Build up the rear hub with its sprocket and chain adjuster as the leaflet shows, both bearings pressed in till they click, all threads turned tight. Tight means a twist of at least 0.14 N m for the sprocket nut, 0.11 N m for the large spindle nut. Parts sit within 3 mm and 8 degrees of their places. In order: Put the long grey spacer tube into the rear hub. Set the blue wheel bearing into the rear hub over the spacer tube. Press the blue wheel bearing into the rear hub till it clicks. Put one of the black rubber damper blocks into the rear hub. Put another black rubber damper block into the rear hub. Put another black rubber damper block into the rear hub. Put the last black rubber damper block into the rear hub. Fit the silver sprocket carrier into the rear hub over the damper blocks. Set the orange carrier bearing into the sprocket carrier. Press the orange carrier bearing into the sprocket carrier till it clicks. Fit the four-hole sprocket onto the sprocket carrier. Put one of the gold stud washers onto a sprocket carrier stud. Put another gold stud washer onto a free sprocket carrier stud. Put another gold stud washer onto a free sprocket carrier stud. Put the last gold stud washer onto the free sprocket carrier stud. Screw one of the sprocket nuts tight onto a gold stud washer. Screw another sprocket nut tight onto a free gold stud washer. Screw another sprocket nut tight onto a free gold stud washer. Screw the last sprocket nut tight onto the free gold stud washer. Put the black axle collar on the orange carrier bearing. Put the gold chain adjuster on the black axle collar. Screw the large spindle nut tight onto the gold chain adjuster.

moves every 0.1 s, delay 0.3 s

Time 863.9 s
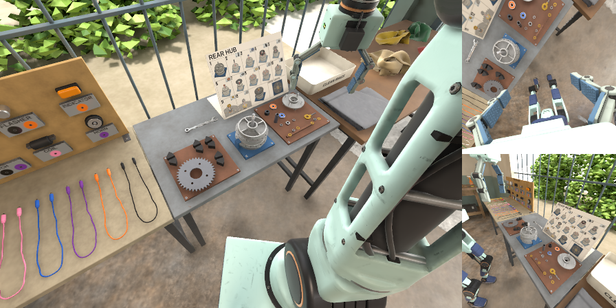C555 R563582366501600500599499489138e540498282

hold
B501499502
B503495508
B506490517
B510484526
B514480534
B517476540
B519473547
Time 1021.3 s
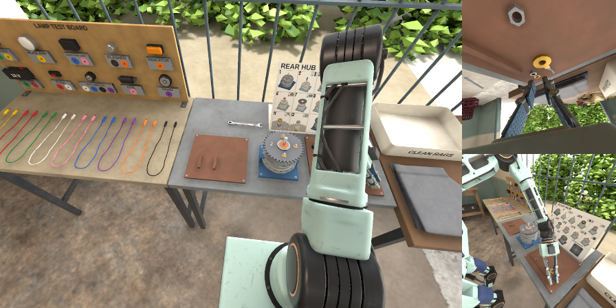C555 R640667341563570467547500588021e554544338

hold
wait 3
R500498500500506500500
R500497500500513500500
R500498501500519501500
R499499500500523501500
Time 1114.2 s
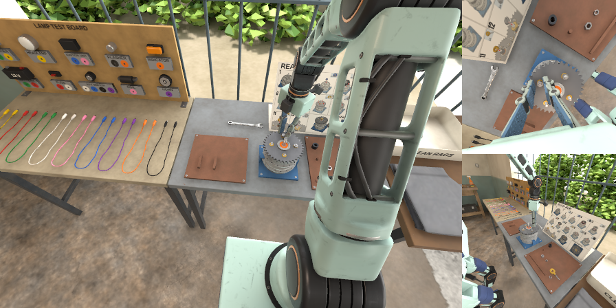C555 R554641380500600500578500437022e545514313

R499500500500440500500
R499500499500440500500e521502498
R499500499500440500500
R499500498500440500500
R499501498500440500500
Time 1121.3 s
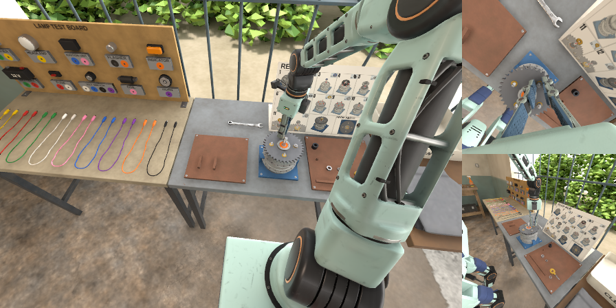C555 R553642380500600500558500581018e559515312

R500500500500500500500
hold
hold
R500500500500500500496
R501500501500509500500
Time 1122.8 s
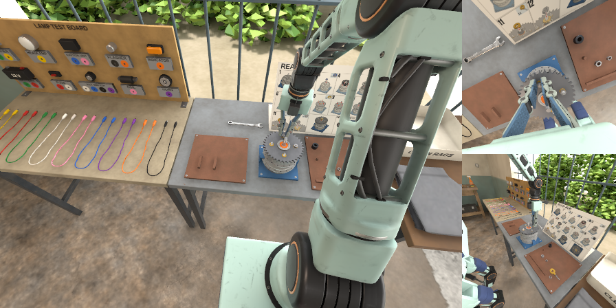C555 R554642381500600500592500462013e549514314

R501501499499526499500
R500500500500508499500
hold
hold
R500501500500499500510
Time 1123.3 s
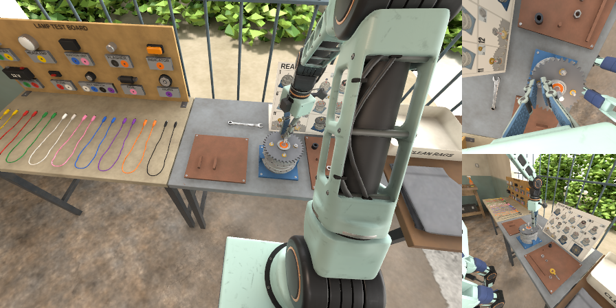C555 R555642380500600500541500409013e542514314

R500501500500499500505
hold
R500500500
R500499500500492500500
R499499501500470500500
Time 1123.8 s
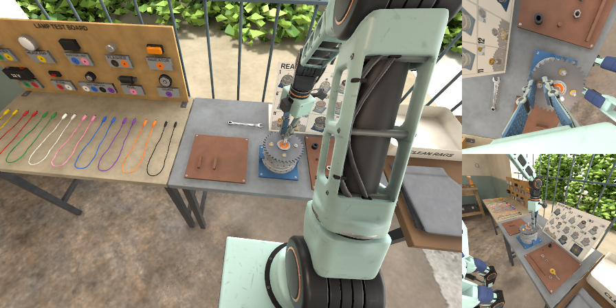C555 R555642380500600500541500409018e542514314

R499500502500452500500
R499500502500445500500
R498500502500444500500
R497500501500443500500
R497500500500444500500
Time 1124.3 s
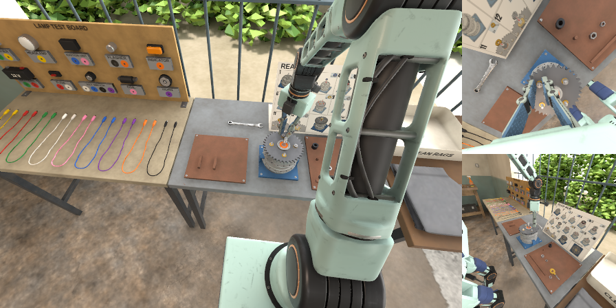C555 R555642380500600500585500448018e547514314

R497500499500444500500
R498500499500444501500e520502497
R498500499500444501500
R499500499500453500500
R499500499500475500500
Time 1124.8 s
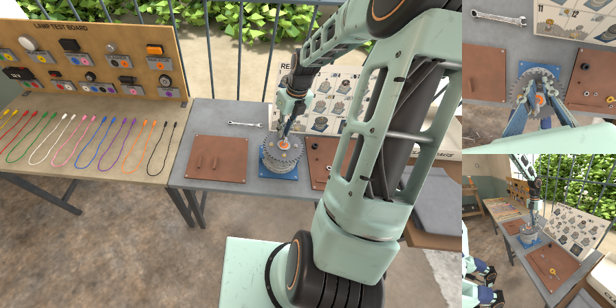C555 R553642380500600500587500549018e555515313

R499500499500492500500
R500500500
hold
R500500500500501500492
hold
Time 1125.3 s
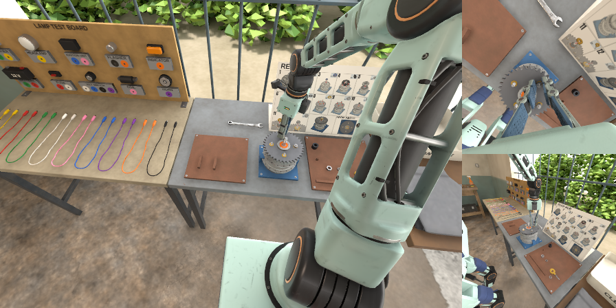C555 R553642380500600500558500581018e559515312

hold
hold
hold
R500500500500500500496
R500500501500508500500
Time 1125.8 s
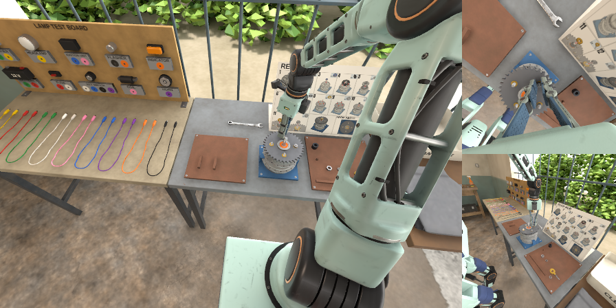C555 R553642380500600500559500581013e559515312

R501500501500530500500
R502500502500548500500
R502500502500555500500
R503500501500556500500
R503500501500556500500
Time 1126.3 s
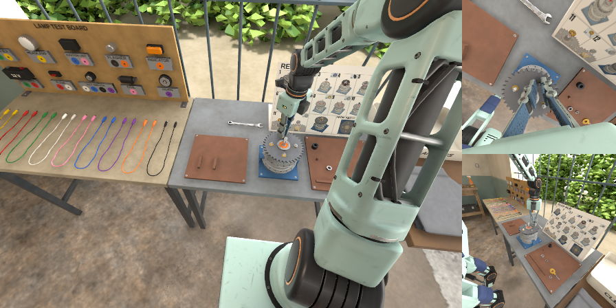C555 R553642380500600500585500552013e556515313

R503500500500556500500
R502500499500557499500
R502501499500556499500
R502501498500555500500
R501501499499547500500
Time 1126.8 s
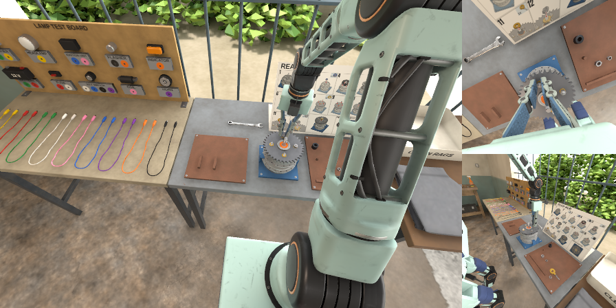C555 R555642380500600500588500452013e547514314

R501500499499526500500
hold
R500500500
hold
R500500500500500500510
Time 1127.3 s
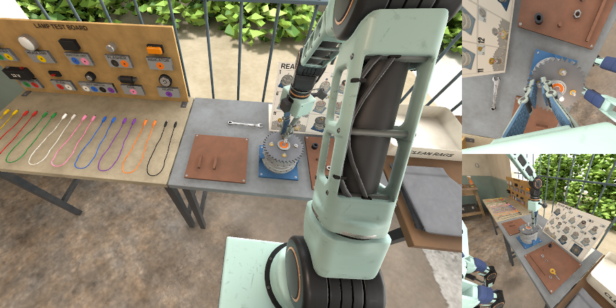C555 R555642380500600500541500409013e542514314

R500500500500500500505
hold
hold
R500500501500491500500
R499500501500470500500
R499500502501452500500
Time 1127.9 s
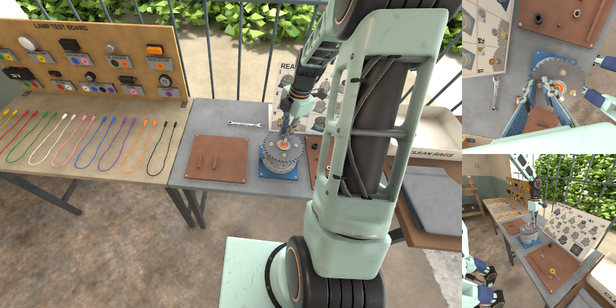C555 R555642380500600500541500409018e542514314

R498500502501445500500
R498500501500444500500
R498500501500444500500
R498500500500444500500e519502498
R497500499500444500500
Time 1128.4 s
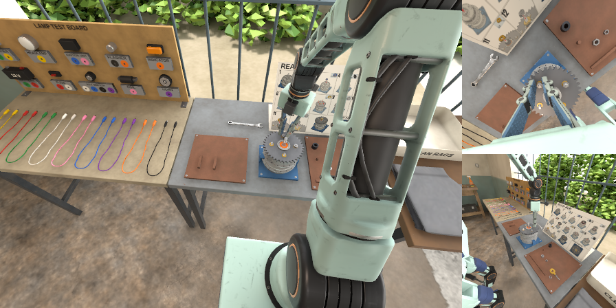C555 R554642380500600500591500458018e548514314

R498500499500445500500
R498500498500443500500
R498500498500453500500
R499500499500474500500
hold
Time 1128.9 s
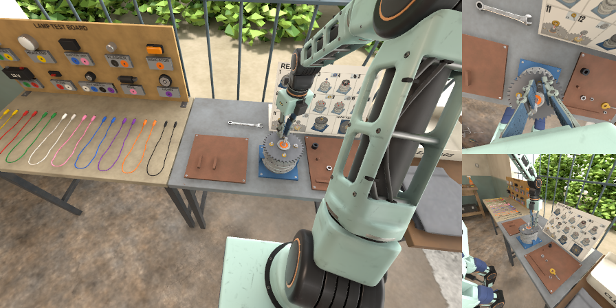C555 R553642380500600500587500549018e556515313

hold
R500500500500501500492
hold
hold
hold
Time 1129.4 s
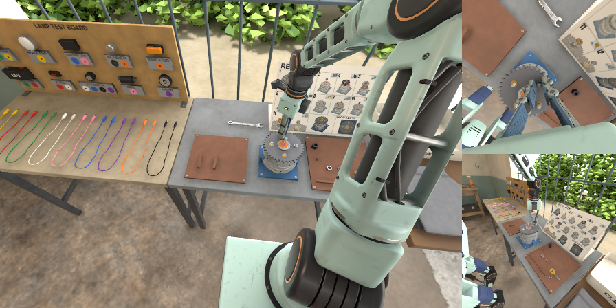C555 R553642380500600500558500581018e559515312

R500500500500501500500
R501500501500519500497
R501500502500541500497
R502500502500553500505
R502500501500556500500
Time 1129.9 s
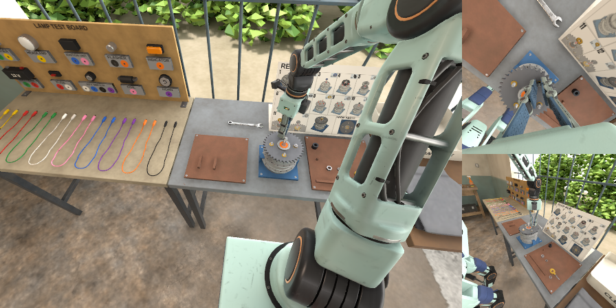C555 R553642380500600500561500579013e558515313

R503500501500556500500
R503500500500556500500
R503500500500557500500
R502500499500556500500
R502501499500555500500
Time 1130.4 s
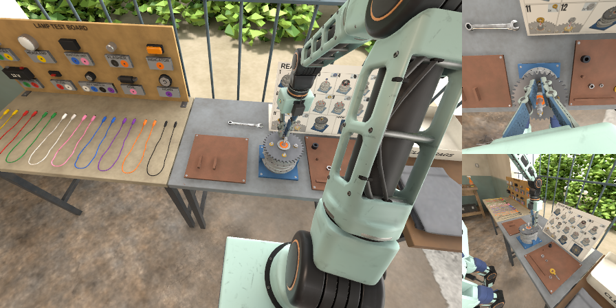C555 R554642380500600500600500492013e550514314

R502501498499554500500
R501500499499537500500
R501500500500515499500
R500500500
R500500500500500500500
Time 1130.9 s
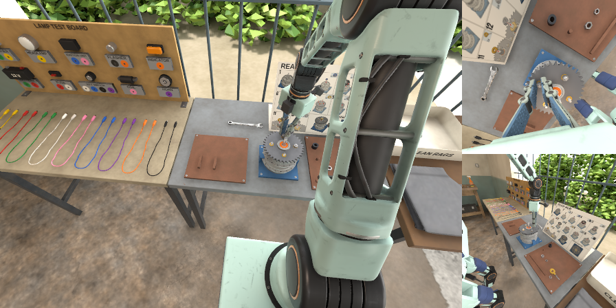C555 R555642380499600500546500411013e543514314

hold
R500500500500500500510
R500500500500500500505
hold
hold
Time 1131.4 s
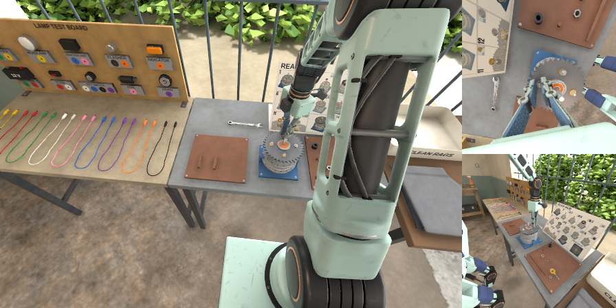C555 R555642380500600500541500409013e542514314

R500501500500498500500
R499500501500481500500
R499500502500459500500
R499500502500447500500
R498500501500445500500
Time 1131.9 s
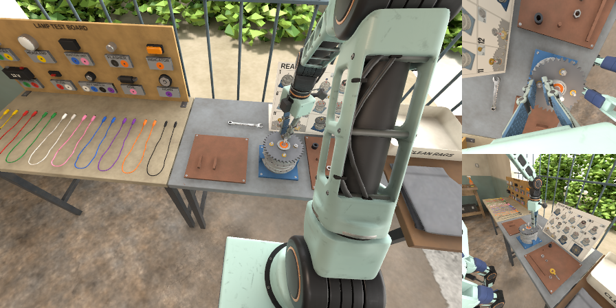C555 R555642380500600500545500411018e543514314

R498500501501444500500
R497500501501444500500
R497500500500444500500
R497500499500444500500e519502498
R498500499500445500500
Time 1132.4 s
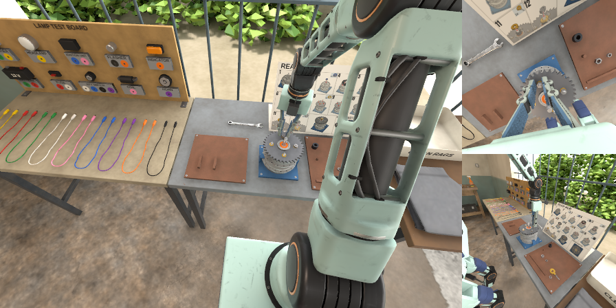C555 R554642381500600500599500488018e551514314

R499500498500446500500
R499500499500463500500
R499500499500485500500
hold
R500500500500500500500
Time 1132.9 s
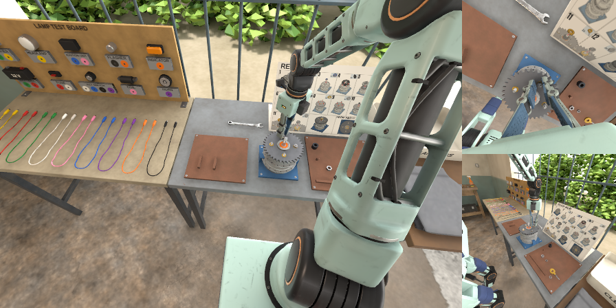C555 R553642380500600500564500577018e559515312

hold
R500500500500500500491
R500500500
hold
hold
hold
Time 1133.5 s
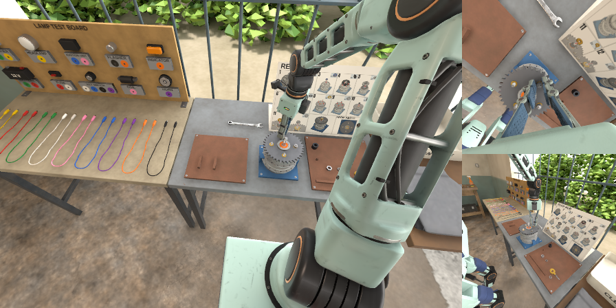C555 R553642380500600500558500581015e559515312

R500500500500500500495
R500500500500502500500
R501500501500519500500
R502500501500540500500
R502500501500552500500
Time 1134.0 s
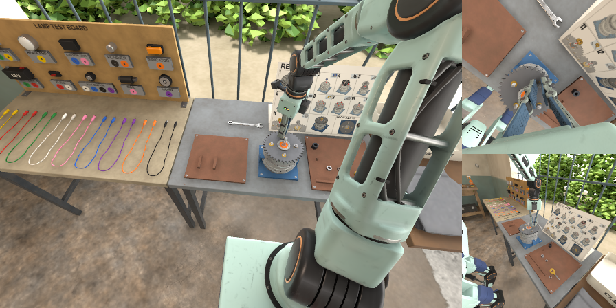C555 R553642380500600500558500581012e559515312

R502500501500554500500
R502500500500555500500
R502500500499555500500
R502500499499555500500
R502500499500554500500
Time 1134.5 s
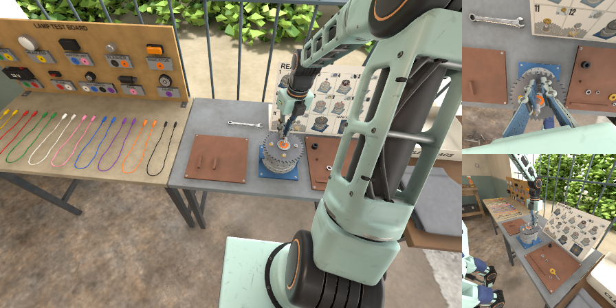C555 R554642381500600500600500505012e552514313

R502500499500542500500
R501501499500527500500
R500500499500517500500
R500500499500515500500
R500500499500516500500
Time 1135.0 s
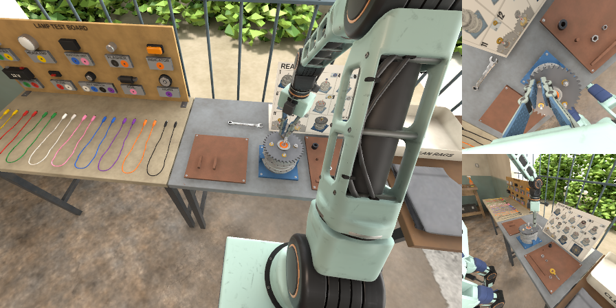C555 R555642380500600500571500430012e545514314

R500500499500516500500
R500501499500516500500
R500501499500516500500
R500500499500516500500
R499500499500516500500
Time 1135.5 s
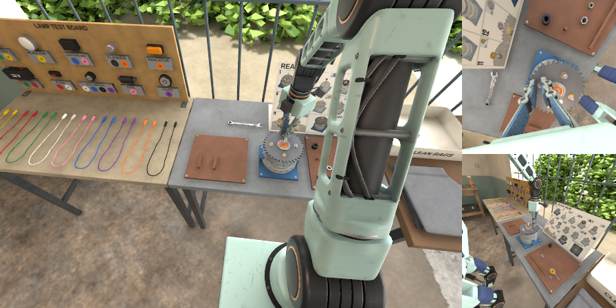C555 R555642380500600500548500412012e543514314

R499501499500513500500
R500500500500499500500
hold
hold
hold
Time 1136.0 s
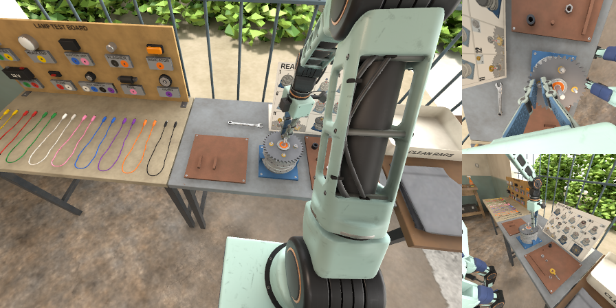C555 R555642380500600500530500405012e541514314

hold
R500500500500499500510
R500500500500499500503
hold
hold
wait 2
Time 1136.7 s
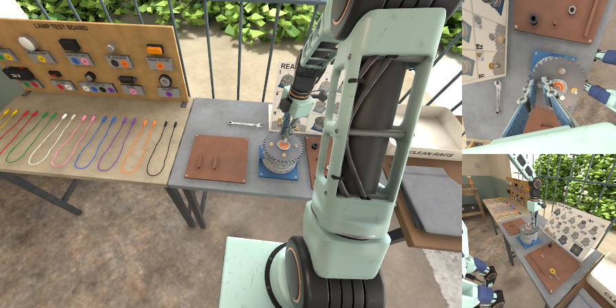C555 R555642380500600500533500406017e541514314

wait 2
R501489499500498500500
R506478498500494500508
R522477492500482500500
R539484486500470500500
R549495482500460500500
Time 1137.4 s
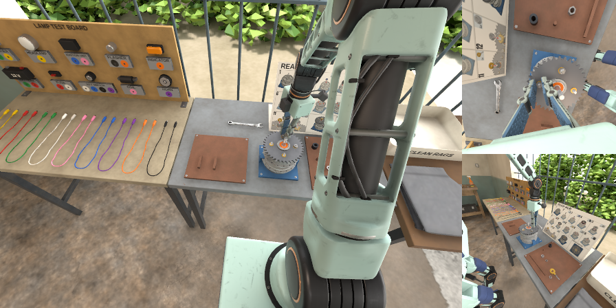C555 R556639379500600500535500406016e542512311

R553504480500453500500
R551511481500451500500
R549515482500450500500
R547519482500449500500
R546522483500450499500
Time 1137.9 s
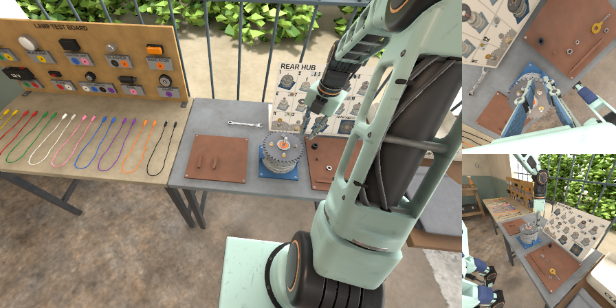C555 R579635371500600501586500449024e557510305

R546527483500450499500
R543531484500451499500
R537536487500456500500
R528537490500465500500
R517530494501476499500
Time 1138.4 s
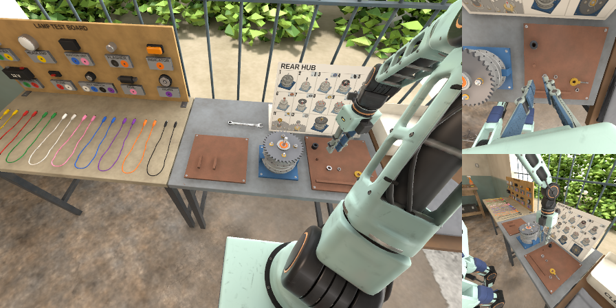C555 R604647361500600500592500538024e578517304

R507522497501485499500
R501511499500493499500
hold
R500500500
hold
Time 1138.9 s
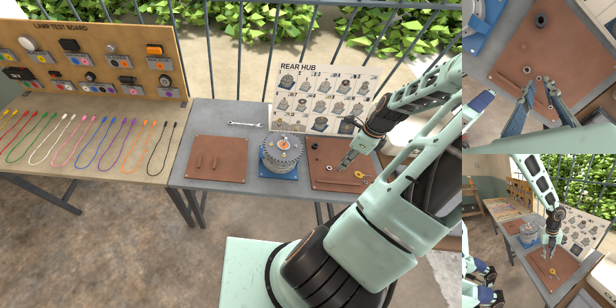C555 R614663357499600500563500578024e589526306

hold
hold
hold
R500508500500501500500
R499515499500502500500
R499517499
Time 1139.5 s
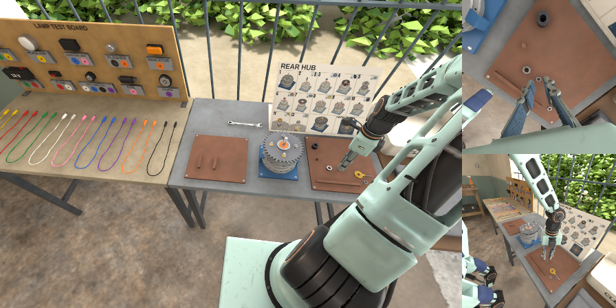C555 R614664357500600500563500578024e588526306

R500512500
R500507500
hold
hold
R500500500500500500487
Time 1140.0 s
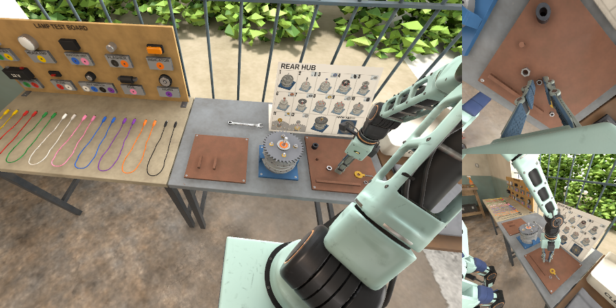C555 R614670357500600500564500577024e590530309

hold
hold
hold
hold
hold
R497488501500498500497
